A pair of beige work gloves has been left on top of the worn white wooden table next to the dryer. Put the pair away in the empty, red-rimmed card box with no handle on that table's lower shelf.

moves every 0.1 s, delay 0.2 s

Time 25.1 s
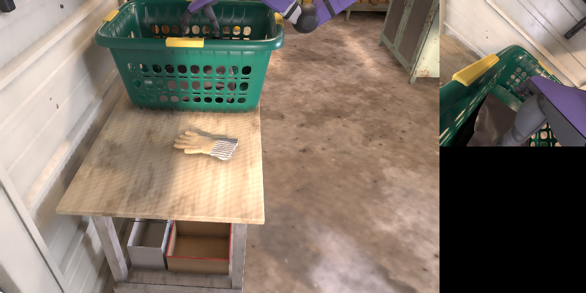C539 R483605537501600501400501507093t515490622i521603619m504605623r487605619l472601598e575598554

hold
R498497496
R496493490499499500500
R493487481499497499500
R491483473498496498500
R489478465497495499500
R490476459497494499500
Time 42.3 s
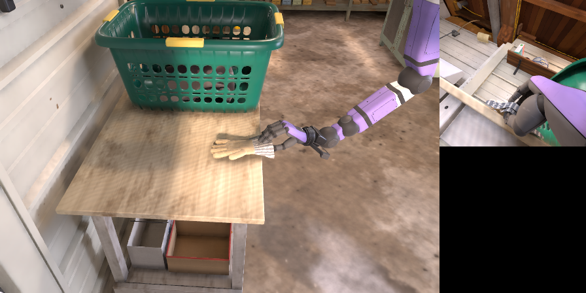C539 R539672469412539473460408495018t517534620i521568622m501566628r487564621l472563607e660631505

Rt501533482i500492499m504463483r500494498
R498505499t501531483i500494499m504465483
R498501499499500496500t500528486i500496500m504465484r500495499
R497495500499500495500t499526487i500498499m504466484r501496499
R495489500500499494500t498524489i500499500
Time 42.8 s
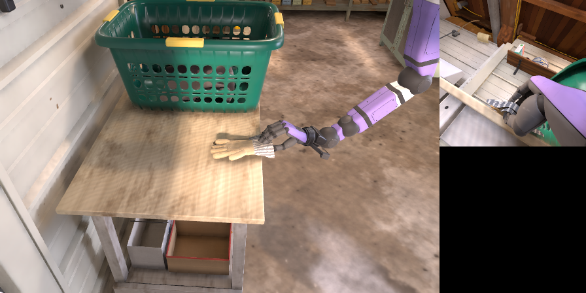C539 R539672469412539473460408495018t517534621i520568622m502566629r487563620l472562607e660631505

R494483500500499493500t498523490m504467485
R495481499500500494500t496520492m505465483r500498499
R497481500500500496500t494517493i500496499m505466483
R497485500499500497500t493516494m505468484r500497499
R498490500499500498500i500497499
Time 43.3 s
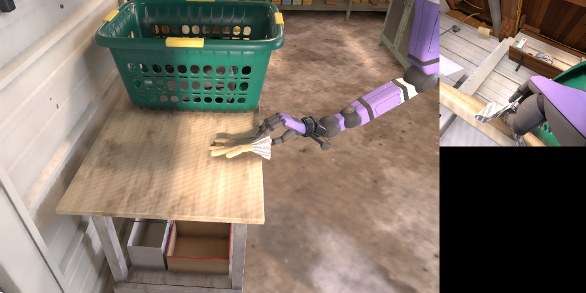C539 R537665469417548473452413495015t520536620i520570623m501563628r488560619l472562607e664631506

R499495500t492517493i500498500
Ri500499500
Rt491517493
R500500500
R500499500
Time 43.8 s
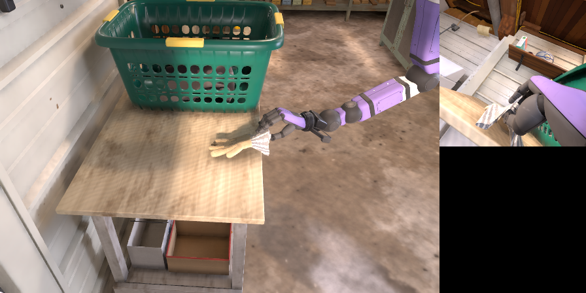C539 R536661469418550472450414495016t519535620i520570623m501562628r488558619l472562607e666630506

R498493500500500499500
R496487499501500498500t490517493r500499500
R495479499501500497500
R494472499501499496500
R492465499501499495500
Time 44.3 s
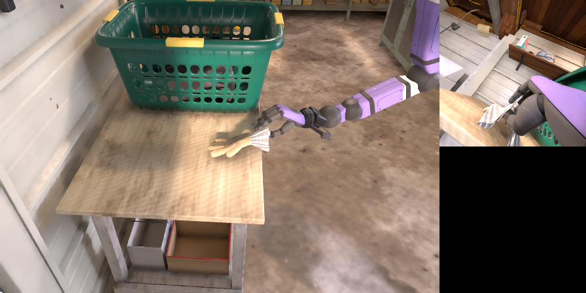C539 R535657468419552473448415494016t518535620i520570623m501562628r488558619l472562607e666630506

R490461499501500495500
R491458498501500494500i501500500m505470485r500499500
R495457498501499494500
R508461497501498494500
R523469496501497494500t490517492r501500500
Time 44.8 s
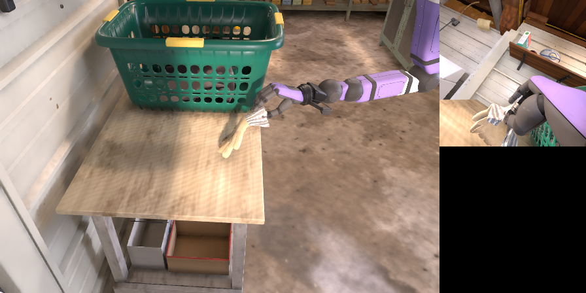C539 R531638468425560473439421492016t518535620i521570623m501563628r487559619l472562607e666630505

R537484495501496495500t490517493i500498500r500501500
R543496496501496496500
R543503496500497497500r500499500
R538503496500497498500r500497499
R533503497
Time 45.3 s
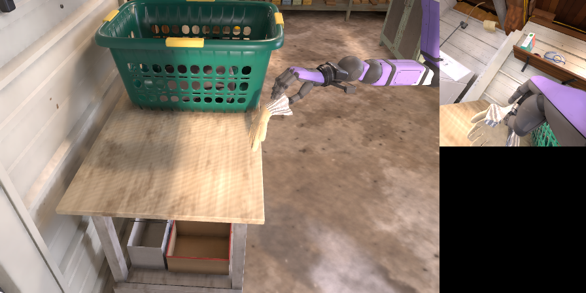C539 R548628466433568470432428487017t516534621i521568623m502563628r487561620l472562607e677627508

R526503497500498499500t493518492r500499500
R519503498500498499500
R512501498
R506500499
R502500500
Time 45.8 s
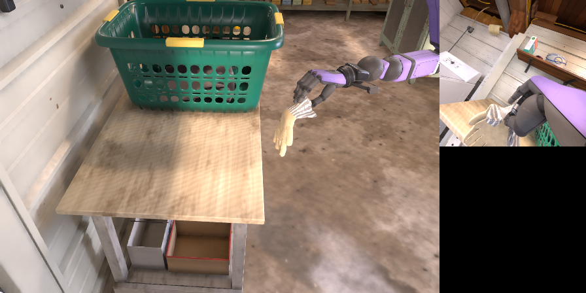C539 R562629464436570468431429484017t516533621i521568623m502563628r487561620l472562607e689619519

Rt493518493r500501500
hold
hold
R500502500t494518493r500498499
R500505500r501495498e500505497
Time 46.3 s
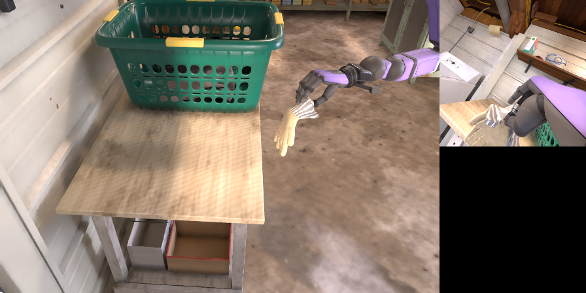C539 R563629464436570468431429484017t516533620i521568623m502563628r487562620l472562607e690618522

R500508500e500510498
R500510500e500513499
R500513500r500498499e500514499
R500517500e500517499
R500520500e499520500
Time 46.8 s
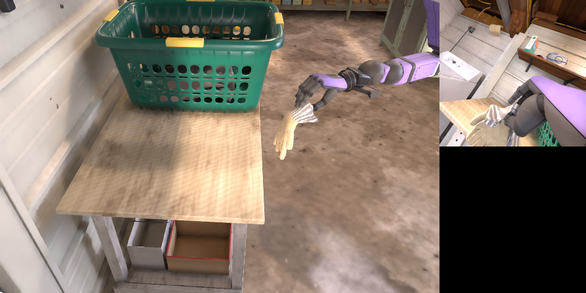C539 R563634464436570467431429484017t516533621i521568623m502563628r488560619l472562607e690622522

R500523500r500499500e500522500
R500526500e500522499
R500527500e500522499
R500524500e500522500
R500521500e500522500
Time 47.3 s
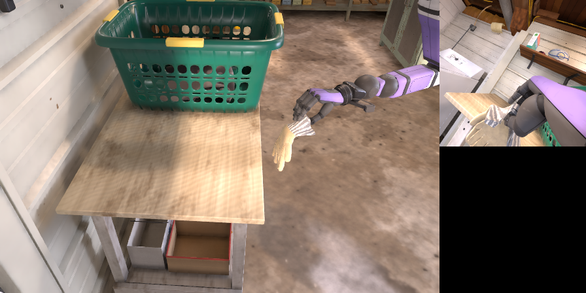C539 R563646464436570467431429484017t516533621i521568623m502563628r487561619l472562607e690632521

R500521500e500522500
R500522500e500522499
R500521500e500522499
R500521500e500522500
R500522500t495518493r500499500e499522500
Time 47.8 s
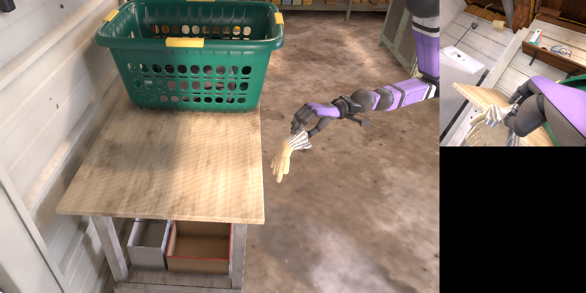C539 R563659464436570468431429484017t516533621i521568623m502563628r487561620l472562607e690644521

R500523500e500522500
R500521500e500522500
R500521500e500522500
R500522500e500522500
R500522500e500522499
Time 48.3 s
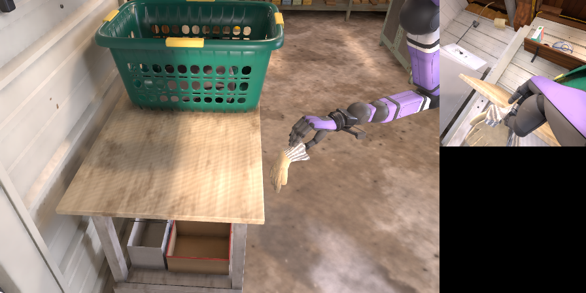C539 R563670464436570468431429484017t516533621i521568623m502563628r487561620l472562607e690656521

R500522500r500500501e500522499
R500521500e500522500
R500521500t496518494r500502500e500522500
R500521500r499503500e500522500
R500522500r500498499e500522500
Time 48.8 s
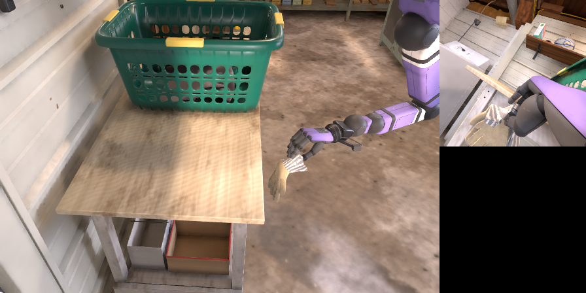C539 R563682464436570468431429484017t516533621i521568623m502563628r487562621l472562607e690668521

R500522500r501494498e500522500
R500521499e500522500
R500521500e500521500
R500521500e500521500
R500522500e500521500
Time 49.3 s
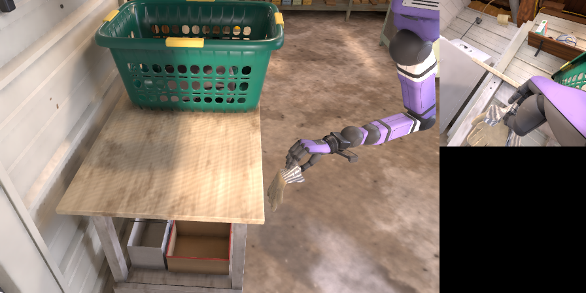C539 R563694464436570467431429484017t517533621i521568623m502562628r488560619l472562607e690680521

R500520500e500521500
R500521500t494518493r500498500e500521499
R500521500e500521499
R500520500r500499500e500521500
R500520500r500501500e500521500
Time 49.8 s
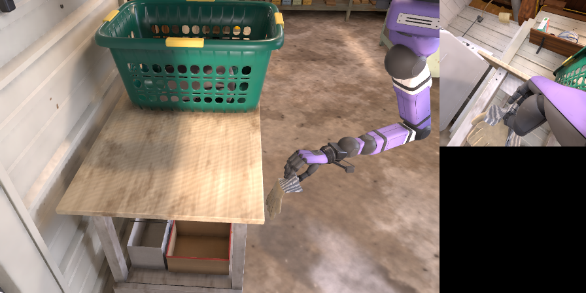C539 R563706464436570468431429484017t517533621i521568623m502562628r488560620l472562607e690692521

R500521500e500521500
R500521500e500521500
R500520500r500497499e500521500
R500521500e500521500
R500521500e500521500
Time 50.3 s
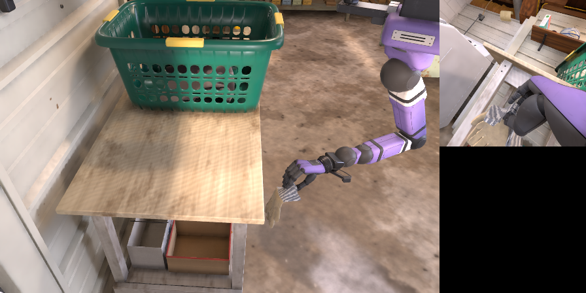C539 R563717464436570468431429484017t517533621i521568623m502563628r488561620l472562607e690703521

R500519500e500521500
R500516500e500521500
R500513500e500518500
R500509500e500512500
R500505500e500506500
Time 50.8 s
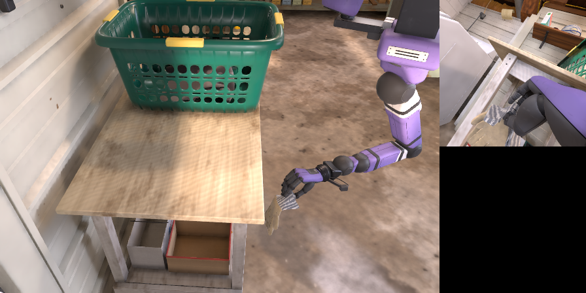C539 R563727464436570468431429484017t517533621i521568623m502562628r487560620l472562607e690715521

hold
Rr500499500
R500501500
hold
Rr500501500
R500501500
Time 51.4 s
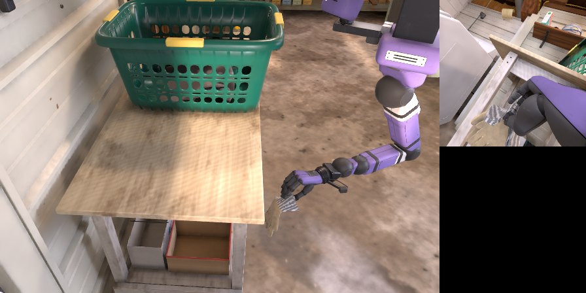C539 R563729464436570468431429484017t517533621i521568623m502563628r487560620l472562607e690718522

R500506500
R499513500r501496499
R494521501500500499500
R487525501500501499500
R476524502501502499500r500499499
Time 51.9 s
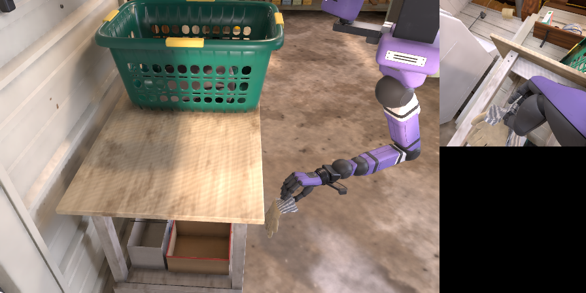C539 R563732464436570468431429484017t517533621i521568623m502563628r487561620l472562607e690718521

R465521504501503498500
R455515505500504497500
R449508506500505497500
R447504506501505497500
R448503505501505497500
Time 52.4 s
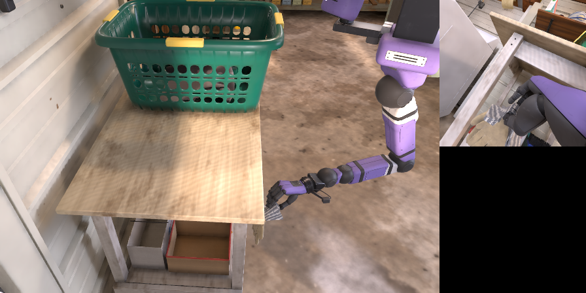C539 R548744466437572471428432487017t517533621i521568623m502562628r488560619l472562607e679726510

R448503504500505497500
R447503504500505497500
R447502502501505498500
R447502500501505498500t493518493r500500501
R448502499500504497500
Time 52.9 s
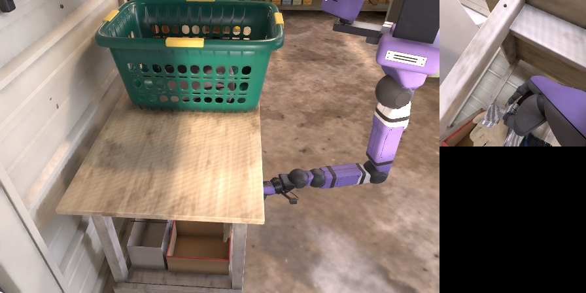C539 R522746468439575476424436493017t517533621i521568623m502562628r488560619l472562607e652732502

R448502499500504497500
R451501499500504498500
R457501498500504498500t494518493r500501500
R465501498501503498500
R471500499501503498500
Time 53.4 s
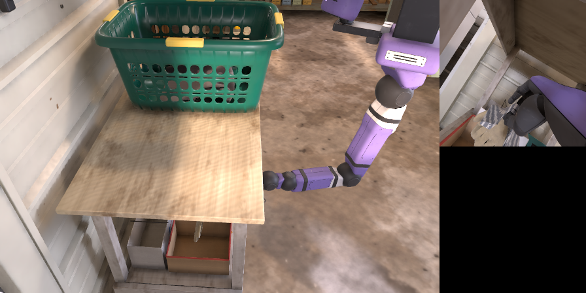C539 R491747469441579482420440499017t516533621i521568623m502563628r488561620l472562607e624731497

R479500499r500497499
R486500499
R493501500500501500500
hold
hold
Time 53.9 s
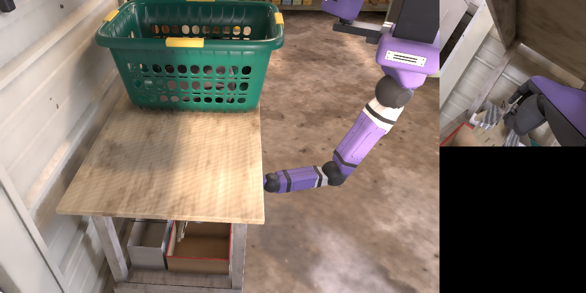C539 R476748468443580485418442502017t517533621i521568623m502563628r487560620l472562607e610726494

hold
R500507500500500499500
R500515500
R499524501500500498500
R499530501500500497500
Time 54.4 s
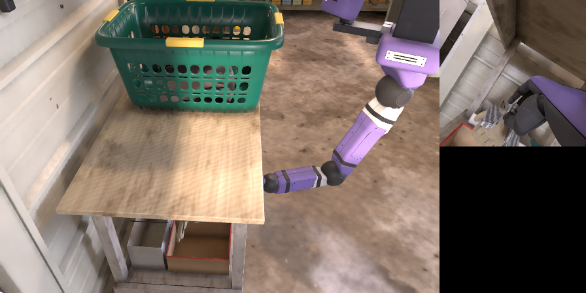C539 R476749468443581485418443503017t517533621i521568623m502563628r487560620l472562607e609726493

R498534501500500497500r500499500
R499537500499500497500
R499538501499500497500
R500538501500500496500r500501500
R503535500500500495500
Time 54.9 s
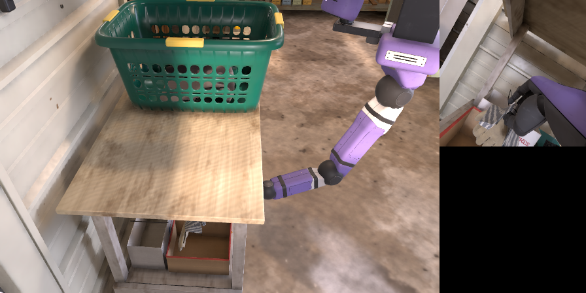C539 R475766468447583485415447503017t517533621i521568623m502563628r487560620l472562607e606725493

R509532499500500493500
R514527499500500491500r500497499
R517523499500500490500
R517522499499500490500
R515522499499500491500
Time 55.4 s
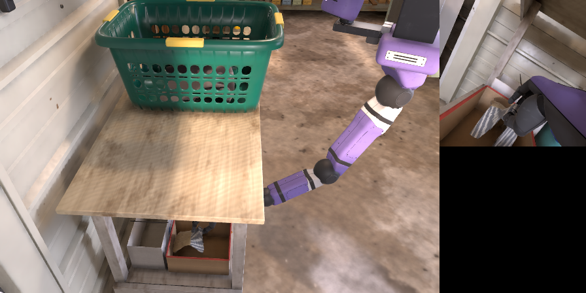C539 R479784468457589484410457503017t516533621i521568623m502563628r487561620l472562607e603723493

R513521500500500493500
R511520500500500495500
R511521500500500495500
R509519500500500496500
R507515499500500497500
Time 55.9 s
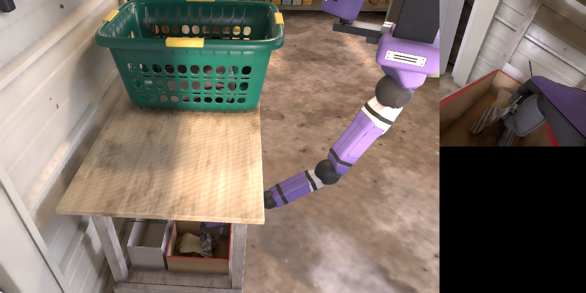C539 R488796468470594483405470503017t516533621i521568623m502563628r487560620l472562607e604723493

R505512499500500498500r501500500
R503507500
R501502500500500499500
hold
hold
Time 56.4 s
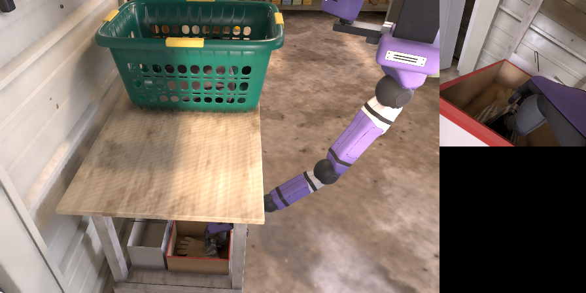C539 R491804468475595483403475503017t516533621i521568623m502563628r488560620l472562607e603723492

R500499500t495514495m502481493
R499499500t498505499m501492498
R499499501t500499500i500501500m501501500r500501500l500501500
Rt500498500i500502500m501501499r500502500l500502500
R500499500t500497500i500504500m501503499r500504500l500504500
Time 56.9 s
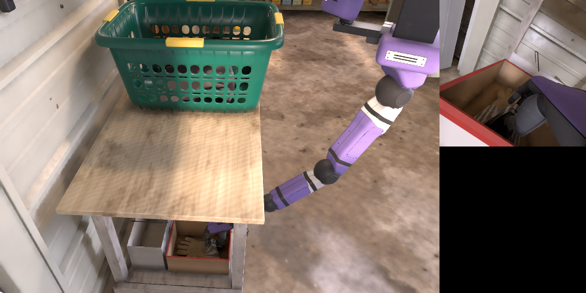C539 R491804467476596483403476503018t516533621i521568623m501564629r488561620l472562607e603723492

R500499500t500496500i500505500m501504499r500504500l500505500
R499498500t499488500i500513500m501512496r500509500l500510500
Rt499484500i500515500m501517495r500513500l500515499
R499499500t499488500i500510500m501512496
R499498500i500502500m501505498r500509499
